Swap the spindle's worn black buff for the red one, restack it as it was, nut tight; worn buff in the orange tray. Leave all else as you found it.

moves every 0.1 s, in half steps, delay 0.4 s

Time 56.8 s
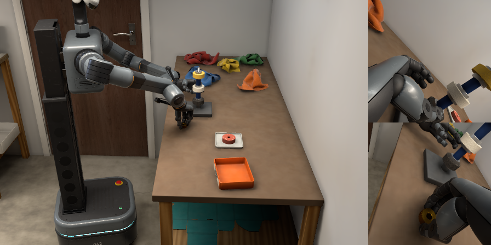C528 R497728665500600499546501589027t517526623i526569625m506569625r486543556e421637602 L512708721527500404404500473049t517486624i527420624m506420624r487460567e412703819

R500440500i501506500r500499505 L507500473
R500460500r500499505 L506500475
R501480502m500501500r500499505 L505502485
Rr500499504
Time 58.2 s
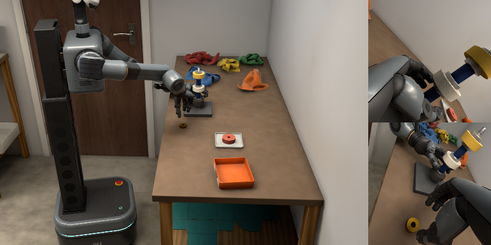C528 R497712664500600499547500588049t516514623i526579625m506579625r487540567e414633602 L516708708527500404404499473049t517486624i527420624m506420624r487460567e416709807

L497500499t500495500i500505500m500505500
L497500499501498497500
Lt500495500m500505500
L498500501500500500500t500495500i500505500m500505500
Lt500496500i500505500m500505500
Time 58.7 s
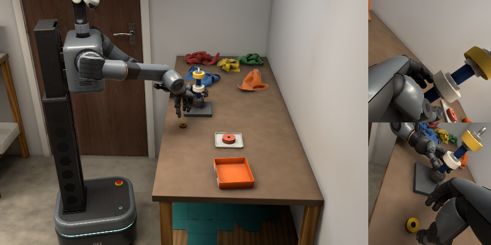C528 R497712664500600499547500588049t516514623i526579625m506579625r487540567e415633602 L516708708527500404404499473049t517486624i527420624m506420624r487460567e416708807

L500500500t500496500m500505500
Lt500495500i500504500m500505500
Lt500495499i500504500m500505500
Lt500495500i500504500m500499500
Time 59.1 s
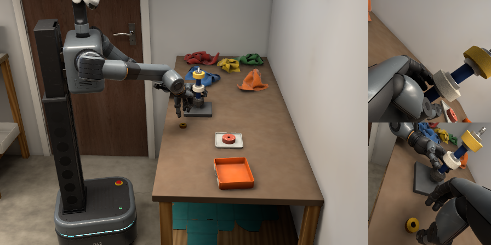C528 R497712664500600499547500588049t516514623i526579625m506579625r487540567e414633602 L516708708528500404404500472036t517480624i526427625m506427624r487460567e415710806

Lt500495500i500505500m500499500
Li500504500m500498500
Lt499500500i500505500
Lt500495499i500502500m500502500
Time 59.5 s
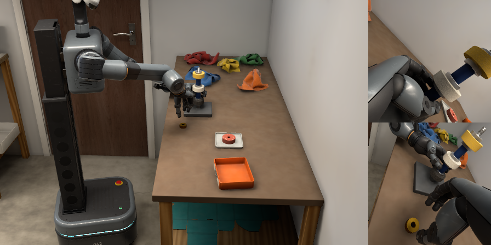C528 R497712664500600499547500588049t516514623i526579625m506579625r487540567e415633602 L516708708528500404404500472026t517474624i525432625m506432625r487460567e415710806

Lt501485496i500506498m500507498r500500497
Lt503476492i499510496m500511496
Lt503475490i499513495m500511495r500500497
L500502500t503475491i499515496m500510497r500500497
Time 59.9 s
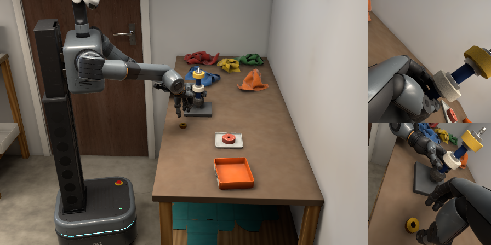C528 R497712664500600499547500588049t516514623i526579625m506579625r487540567e414633602 L516708708528500404404500472023t517473624i525435625m506430625r487460567e415710806

Lt503476491i499515495r500500497
Lr500500497
Lr500500497
hold
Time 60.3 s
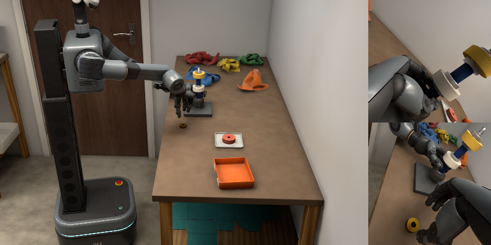C528 R497712664500600500547500588049t516514623i526579625m506579625r487540567e414633602 L516708708528500404404500472017t517468623i525435624m506434623r487460564e415710806

Lt504476491r500499497
L500496500
L498486501
L500472500r500499498
L500460500
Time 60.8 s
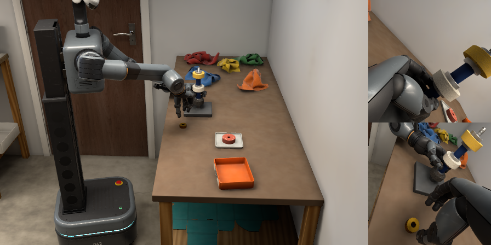C528 R497712664500600499547500588049t516514623i526579625m506579625r487540567e414633602 L516708708528500404404500472017t516469623i525435624m506435624r487460560e415710806

L500450500
L501444502
L500438500
L500438500
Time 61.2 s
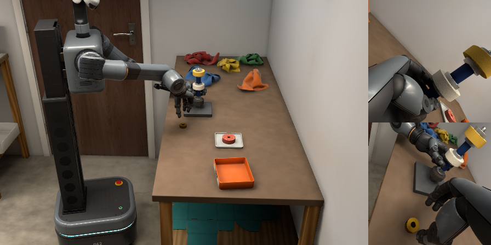C528 R497712664500600499547500588049t516514623i526579625m506579625r487540567e414633602 L516704708528500404404500472017t516469623i525436624m506435624r487458557e415710806

L500438500
L500438500
L500440500
L500444500
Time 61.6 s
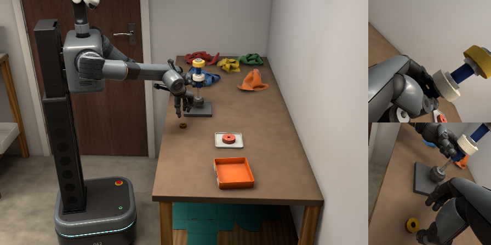C528 R497712664500600499547500588049t516514623i526579625m506579625r487540567e414633602 L516691708528500404404500472017t516469623i525436624m506435624r487458556e415710805

L500452500
L500466500
L500478500
L500490500
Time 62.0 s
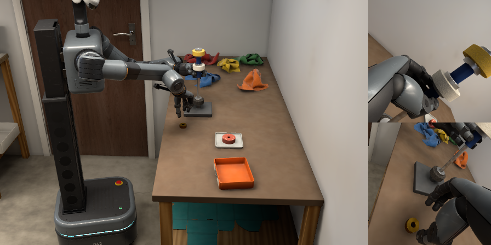C528 R497712664500600499547500588049t516514623i526579625m506579625r487540567e414633602 L516678708528500404404500472017t516469623i525436624m506435624r487458556e417710803

hold
hold
R513496511503500501500t500495500i501506500m500506500 L500488500
R532492523504502502500t500489500i501511500m500511499 L500478500
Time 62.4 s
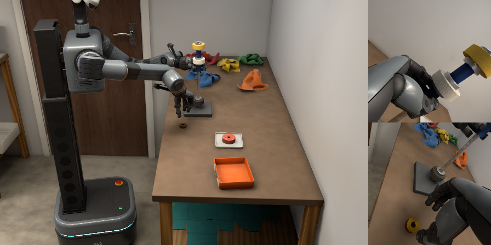C528 R497712664500600499547500588049t516514623i526579625m506579625r487540567e414633602 L516672708528500404404500472017t516469623i525436624m506435624r487458556e419709802

R553490538504502507500t500484500i501516500m500516499 L500470500
R570486551506502510500t500482500i501515500m500517500 L501470502
R585482564509504515500t501486500i501510501m500514501 L500476504500498500500t505476491m500508497r500499500
R589482570511506522500m500508500 L498482508500496500500
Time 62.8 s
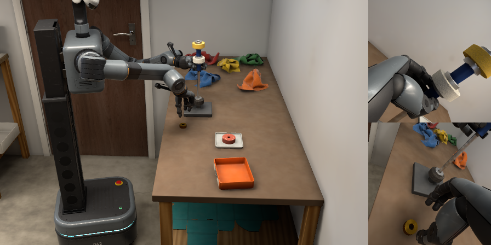C528 R499711666500600501547500588054t516512623i527582625m506582625r487540567e416633602 L516670708528500404404500472017t516469623i525436624m506435624r487458556e420708801

R586482574514508524500i500504500e601524568 L497484518500492500500
R578482572516508527500t500499500e592526576 L494488529500490500500
R559484563518508526500e572522569 L490488541499490498500
R535492551516508523500e547524551 L489488548499488498500
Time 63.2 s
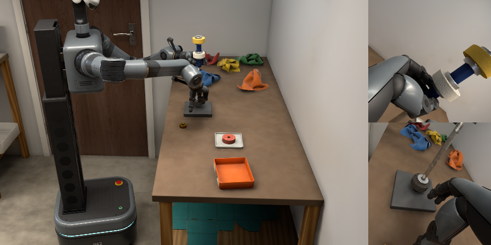C528 R515708678489599507549500587092t517492623i528600625m506601625r487540567e433637608 L516664708529500404404500471017t517469623i525436624m506435624r486458556e422707801

R504496535511506514500e521512523 L487490552500488500500
R481498523506502506500 L488490554500490500500
R472496519501502502500 L488492554500490500500
R471498517 L486492555500490500500
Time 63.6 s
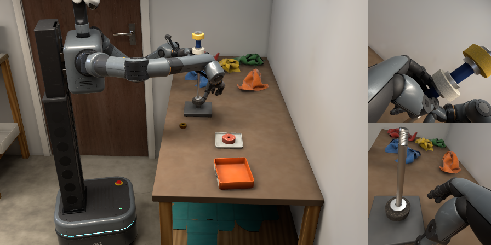C528 R530705693469593520554500584095t517490623i529601625m506603624r487540567e453643623 L515662716536500407407501464017t517469623i525435624m506435624r486457556e419710801

R482500513 L488492554500492500500
L490494550500494500500
L493496544500494500500
R499500498 L494498536
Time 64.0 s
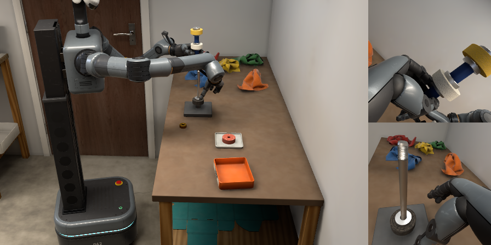C528 R526704699465591524556500583095t517490623i529601625m506603624r487540567e455644626 L512660728544500410410500456017t517469623i525435624m506435624r486457556e413712805

L495498526500496500500
L495496519
hold
L499500503
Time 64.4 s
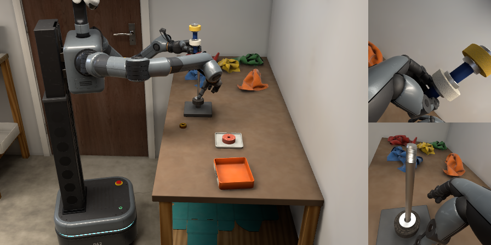C528 R525704700465591524556500583095t517490623i529601625m506603624r487540567e454643625 L511659739548500412412500452017t517469623i525435624m506435624r486457556e408712810

hold
hold
R491508505t500503501i500499500m500497500
R481516511t500505501i500497500m500495500
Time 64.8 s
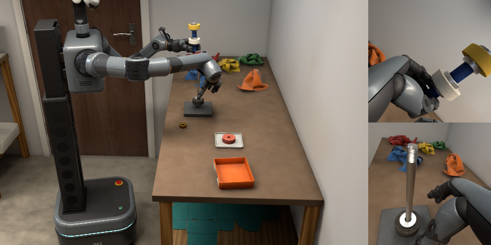C528 R525704700465591524556500583095t517490623i529601625m506603624r487540567e454643624 L510659742549500413413500451017t517469623i525435624m506435624r486457556e406712813

R477522512i500498499m500495500
R477522512502498499500t500504500i500501499m500495500
R478522513t500504499i500503498m500495500
R481520511i500503498m500495500
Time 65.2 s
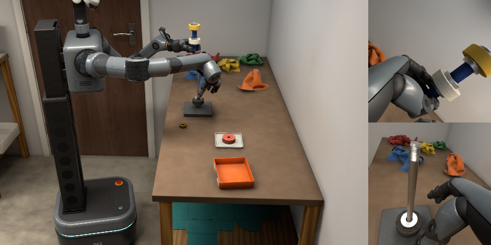C528 R523706701465591524556500583092t517491623i528599626m506602624r487540567e454643624 L510659742549500413413500451017t517469623i525435624m506435624r486457556e406712813

R486520508t500504500i501508498m500495500
R490520506t499506500m500495500
R491520505t499507500i501508498m500495500
R493518504m500495500
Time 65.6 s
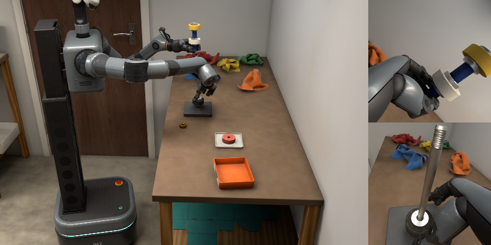C528 R519711704465591524555499583080t517498624i528594627m506595624r487540567e453644623 L510659742549500413413500451017t517469623i525435624m506435624r486457556e406712813

Rt500505500m500495500
R498502501t500505500m500495500
Rt500505500m500495500
Rt500505500m500495500
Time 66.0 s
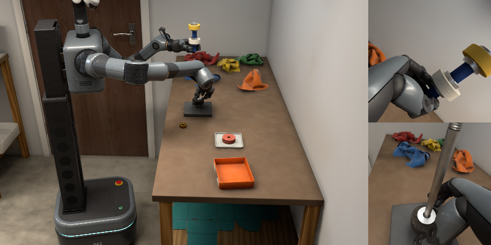C528 R516715705465591524555499583075t517504623i529602625m506589624r487540567e453645622 L510659742549500413413500451017t517469623i525435624m506435624r486457556e406712813

Rt500504500m500495500
Rt500504500m500495500
Rt500501500i500499500m500499500
Rt501507500i500496501m500497499r500500498
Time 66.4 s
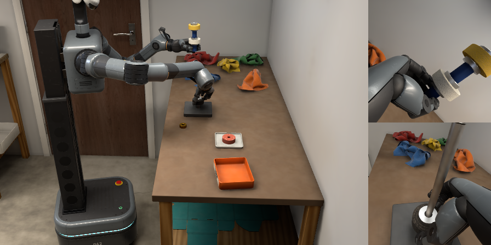C528 R516716705465591524555499583067t517510623i529603625m506583624r487540567e453646622 L510659742549500413413500451017t517469623i525435624m506435624r486457556e406712813

Rt501513499i500493502m500494499r500500497
Rt501515499i500493502m500493499
Rt501515498i500494501m500492498r500500497
Rm500491498r500500497
Rt500510499m500493499r500500498
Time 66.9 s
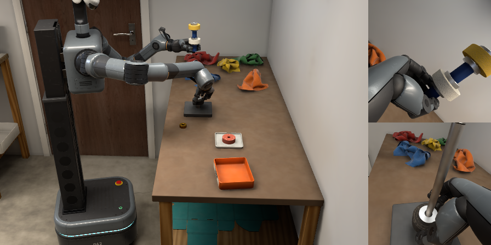C528 R516716705465591524555499583062t517512623i528600625m506581624r487540566e453646622 L510659742549500413413500451017t517469623i525435624m506435624r486457556e406712813

Rt500502500i500502500m500498500r500500501
Rt500498500i500503500m500501500r500500502
Rt500497500i500503500m500502500
Rt500497500i500503499m500503500
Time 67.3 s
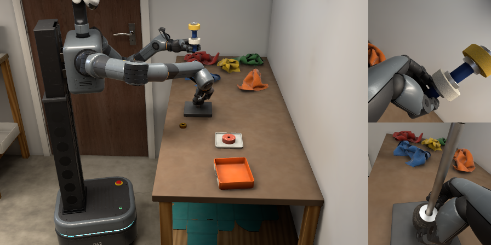C528 R516716705465591524555499583054t517516623i528593627m506580624r487540562e453646622 L510659742549500413413500451017t517469623i525435624m506435624r486457556e406712813

Ri500501500m500503500
Ri500501500
Ri500499500
Ri500497500
Ri500498500 Lt505476491i499516495
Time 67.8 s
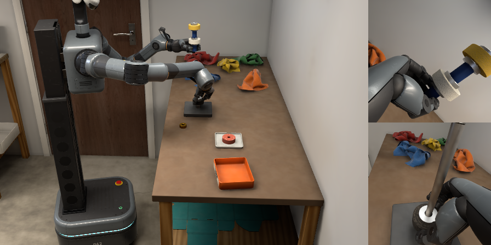C528 R516716705465591524555499583060t517512623i528596627m506582624r487540564e453646622 L510659742549500413413500451017t517469623i525435624m506435624r486457556e406712813

Ri500499499
Ri500502498
Ri500499498
Rt500502500i501511497m500497500r500500503
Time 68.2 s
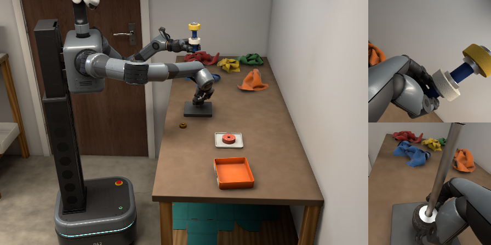C528 R516716705465591524555499583060t517511624i527591628m506584624r487540564e453646622 L510659742549500413413500451017t517469623i525435624m506435624r486457556e406712813

Rt500504500i501506498m500495500
Ri500502498
Rt500499500i500498499m500500501
Ri500496500m500501500
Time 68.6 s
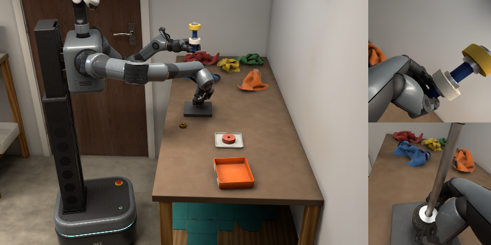C528 R516716705465591524555499583059t517511624i527589626m506584624r487540564e453646622 L510659742549500413413500451017t518469623i525435625m506435624r486457556e406712813

Ri499494500
hold
hold
Ri500495500
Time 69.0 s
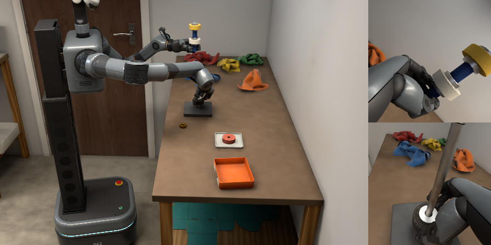C528 R516716705465591524555499583060t517511624i528593625m506582625r487540566e453646622 L510659742549500413413500451017t518469623i525435625m506435624r486457556e406712813

Ri499495500
Ri499495500
Ri500495500
Ri500495500
Ri500499500
